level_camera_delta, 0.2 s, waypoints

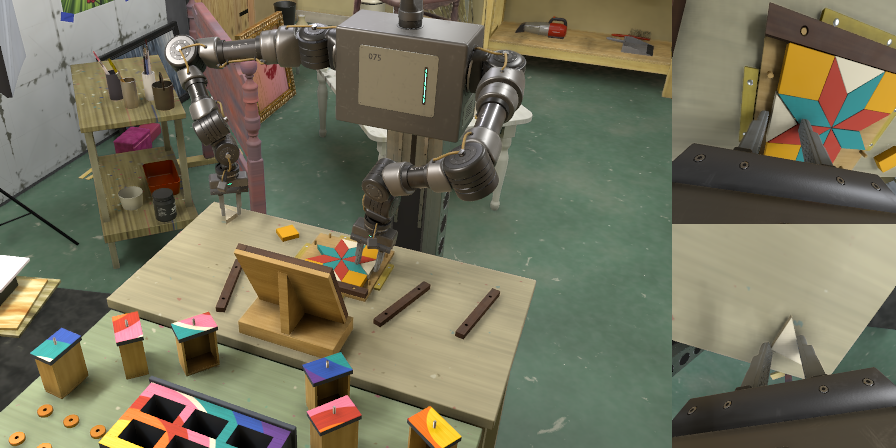R -310 1104 1747, 0 100 0, -98 0 -19, 36. L 90 1092 1470, -14 99 7, -91 -16 39, 44. Base. Camera 1948, 0 55 84, 100 -1 0

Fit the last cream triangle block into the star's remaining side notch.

R501486499500500500496 L497500502499499500501 B500500500
